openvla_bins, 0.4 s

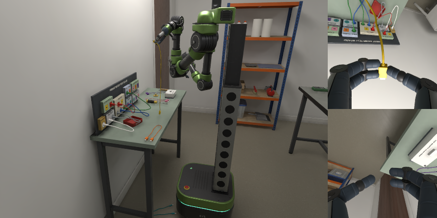R 258 -317 2102, -2 77 63, -96 18 -24, 26, tips 0 -22 130, 12 21 131, -12 21 131. L -61 -445 1433, -69 72 10, -2 12 -99, 10, tips 0 15 128, 12 -12 130, -12 -12 130. Base. Camera 1544, 0 -93 -37

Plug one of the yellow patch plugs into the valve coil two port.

128 128 128 128 128 128 53 128 128 128 128 128 128 128 128 128 128 128 128 128 128 128 0 128 128 128 128 128 128 128 128 128 128 128 128
